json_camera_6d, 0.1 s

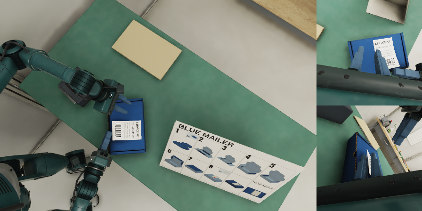R -192 113 967, 29 -89 35, 42 -21 -88, 8. L -120 4 920, 51 36 78, -31 92 -22, 26. Base. Camera 1058, 0 -22 -98
{"right": {"position": [-0.192, 0.113, 0.967], "rotation": [-0.859, -0.406, -0.312, 0.420, -0.211, -0.883], "gripper": 0.008}, "left": {"position": [-0.120, 0.004, 0.920], "rotation": [0.801, 0.135, -0.584, -0.314, 0.924, -0.216], "gripper": 0.026}, "base": [0.000, 0.000, 0.000]}

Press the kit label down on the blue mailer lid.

{"right": {"position": [-0.207, 0.117, 0.945], "rotation": [-0.859, -0.407, -0.312, 0.421, -0.211, -0.882], "gripper": 0.048}, "left": {"position": [-0.120, 0.004, 0.920], "rotation": [0.800, 0.135, -0.584, -0.314, 0.924, -0.216], "gripper": 0.026}, "base": [0.000, 0.000, 0.000]}
